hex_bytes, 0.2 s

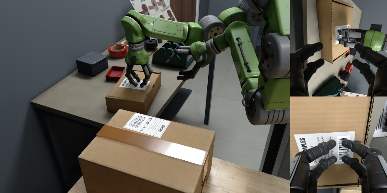R -50 578 994, 3 100 -1, 95 -3 -30, 9, tips 19 -12 145, 18 14 147, -18 14 147, -18 -12 145. L 95 493 948, -78 57 24, -55 -82 17, 59, tips 18 37 146, 18 -38 147, -18 -37 147, -18 37 147. Base. Camera 665, -3 55 84, 100 5 0

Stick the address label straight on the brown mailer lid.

80480D8039127F77FDE448008008008008008008008008008007EA80B800800800800800800880800800800800800800800800800800800800800800800
